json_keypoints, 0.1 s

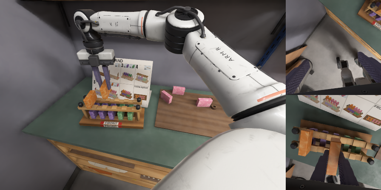R 586 -152 233, -1 0 -100, -58 -81 0, 24. L 480 216 404, 0 0 -100, 0 -100 0, 128. Base. Head -36 40. Camera 139 -50 533, 62 -45 -64, -59 -81 0
{"right": {"points": [587.0, -152.8, 352.6, 598.9, -134.4, 232.6, 573.1, -170.5, 232.7]}, "left": {"points": [480.0, 215.5, 524.2, 480.1, 141.6, 404.1, 480.1, 289.6, 404.3]}, "base": [0.0, 0.0, 0.000], "head": [-0.627, 0.697]}

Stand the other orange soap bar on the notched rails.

{"right": {"points": [607.9, -122.7, 332.8, 614.2, -114.9, 212.8, 601.8, -130.6, 212.8]}, "left": {"points": [480.1, 215.8, 524.3, 480.2, 141.8, 404.4, 480.1, 289.8, 404.3]}, "base": [-0.2, 0.1, 0.000]}
